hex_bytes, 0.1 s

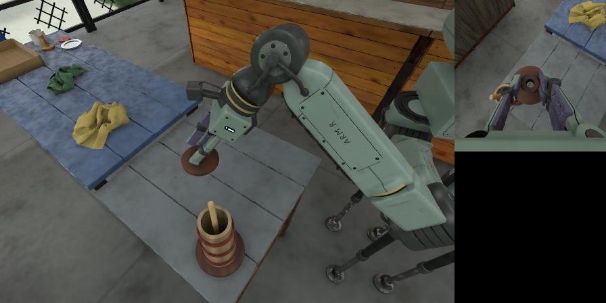R -72 361 302, -57 82 1, 4 1 100, 33. Base. Camera 736, -3 77 63, 100 4 0

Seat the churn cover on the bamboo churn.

7CB6F07C57E080E83BC7B800800800
